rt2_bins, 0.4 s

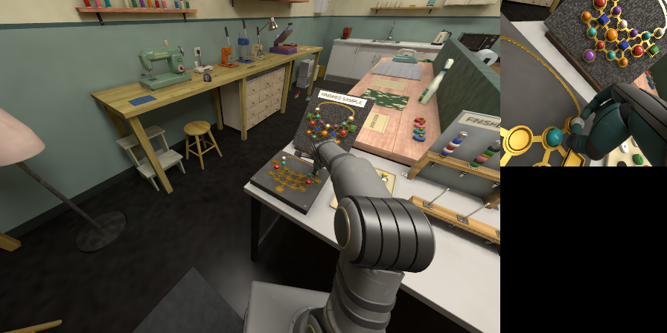R 569 -34 42, 0 0 -100, 87 -50 0, 5, tips 17 26 92, 15 48 92, 6 38 54. Base. Head 8 42. Camera 39 170 528, 73 10 -68, 14 -99 0

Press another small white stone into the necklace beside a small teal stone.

0 128 128 116 128 128 128 255 128 128 128 128 128 128 128 128 128 128 128 128 128 128
